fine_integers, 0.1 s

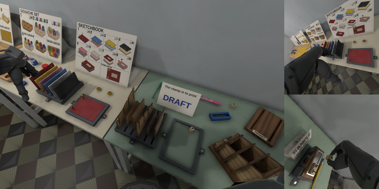R -27 -679 133, -20 17 -97, -65 -76 0, 3, tips 15 35 124, 15 61 125, 7 45 63, -10 42 56, -22 42 51. L 484 291 283, 0 0 -100, -100 0 0, 96, tips 15 12 123, 21 -106 124, 4 -106 125, -13 -107 122, -28 -104 102. Base. Camera 70 -17 632, 63 -13 -76, -21 -98 0
-2707,-67909,13329,-28436,10482,3757,306,1525,3482,12408,1548,6095,12513,671,4482,6321,-1037,4230,5583,-2207,4208,5056,48407,29144,28335,-22217,22211,2,9600,1503,1198,12309,2111,-10565,12424,399,-10619,12530,-1255,-10691,12154,-2814,-10436,10223,0,0,0

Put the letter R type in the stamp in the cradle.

-2166,-68329,13309,-28483,10355,3752,0,1624,4532,12104,1704,5068,12203,668,4483,6312,-1059,4251,5573,-2166,4209,5039,48402,29156,28335,-22220,22212,1,9600,1503,1198,12309,2111,-10565,12424,399,-10619,12530,-1255,-10691,12154,-2814,-10436,10223,-1,-24,1
